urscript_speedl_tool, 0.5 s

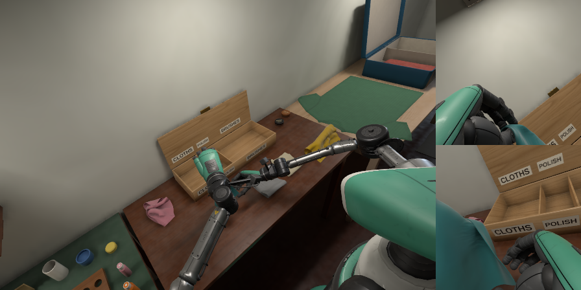R -41 791 596, -67 50 -55, -59 10 80, 35, tips 15 22 124, 21 72 125, 4 72 125, -12 73 122, -28 75 109. L -109 533 549, -24 65 72, 22 76 -61, 0, tips 17 -45 121, 22 -58 125, 5 -57 124, -12 -54 122, -28 -55 109. Base. Camera 1692, -10 65 75, 99 15 0

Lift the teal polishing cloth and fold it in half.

speedl(in_tool([-0.001, -0.003, 0.015, 0.00, 0.00, 0.00]), a=5) # right
rq_move(161) # right
set_thumb([0.000, 0.000, 0.000]) # right
set_index([0.000, 0.000, 0.000]) # right
set_middle([0.000, 0.000, 0.000]) # right
set_ring([0.000, 0.000, 0.000]) # right
set_little([0.000, 0.000, 0.000]) # right
speedl(in_tool([0.000, 0.000, 0.000, 0.00, 0.00, 0.00]), a=5) # left
rq_move(255) # left
set_thumb([0.000, 0.000, 0.000]) # left
set_index([0.000, 0.000, 0.000]) # left
set_middle([0.000, 0.000, 0.000]) # left
set_ring([0.000, 0.000, 0.000]) # left
set_little([0.000, 0.000, 0.000]) # left
set_base([0.000, 0.000, 0.000])
